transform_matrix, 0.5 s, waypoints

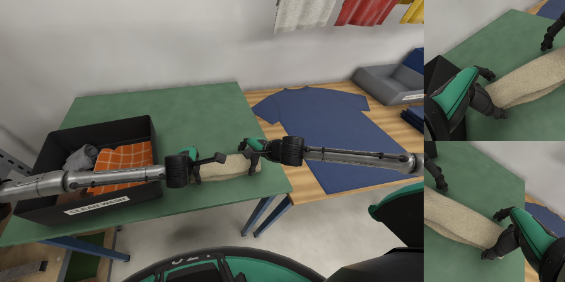R 398 -208 895, 2 18 -98, 100 -1 2, 90, tips 15 -6 124, 24 99 125, 6 99 125, -10 40 66, -22 39 59. L 400 -27 895, 3 -18 -98, -100 0 -3, 90, tips 15 6 124, 23 -100 126, 6 -99 125, -9 -40 66, -21 -39 60. Base. Head -11 49. Camera 89 -16 1411, 63 -13 -77, -20 -98 1
right matrix: 0.008 1.000 0.024 0.398 0.984 -0.012 0.176 -0.208 0.176 0.022 -0.984 0.895; gripper: 0.090; thumb: 0.015 -0.006 0.124; index: 0.024 0.099 0.125; middle: 0.006 0.099 0.125; ring: -0.010 0.040 0.066; little: -0.022 0.039 0.059
left matrix: -0.007 -1.000 0.029 0.400 -0.984 0.002 -0.176 -0.027 0.176 -0.029 -0.984 0.895; gripper: 0.090; thumb: 0.015 0.006 0.124; index: 0.023 -0.100 0.126; middle: 0.006 -0.099 0.125; ring: -0.009 -0.040 0.066; little: -0.021 -0.039 0.060
base: 0.000 0.000 0.000
head: -0.199 0.848

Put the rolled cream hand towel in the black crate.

right matrix: -0.001 1.000 0.023 0.398 0.984 -0.003 0.177 -0.208 0.177 0.023 -0.984 0.879; middle: 0.006 0.100 0.125
left matrix: -0.006 -1.000 0.021 0.400 -0.985 0.002 -0.175 -0.027 0.175 -0.022 -0.984 0.879; ring: -0.010 -0.040 0.065
